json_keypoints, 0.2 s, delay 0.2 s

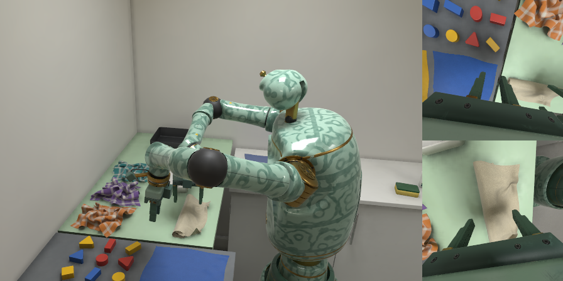R 457 -2 75, 2 -2 -100, -100 -9 -2, 84. L 519 215 150, 12 0 -99, 0 -100 0, 32. Base. Camera 208 1188 857, 13 -91 -40, -99 -15 3
{"right": {"points": [454.6, 0.2, 194.8, 508.5, 2.5, 75.7, 405.3, -7.2, 73.9]}, "left": {"points": [505.4, 215.5, 268.9, 519.4, 189.4, 149.7, 519.4, 241.4, 149.6]}, "base": [0.0, 0.0, 0.000]}

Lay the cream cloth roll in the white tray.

{"right": {"points": [461.6, 6.9, 157.2, 513.6, 5.9, 37.2, 409.9, 5.2, 37.1]}, "left": {"points": [535.3, 229.4, 281.0, 547.9, 203.1, 161.8, 547.8, 255.1, 161.6]}, "base": [-0.1, 0.0, 0.000]}
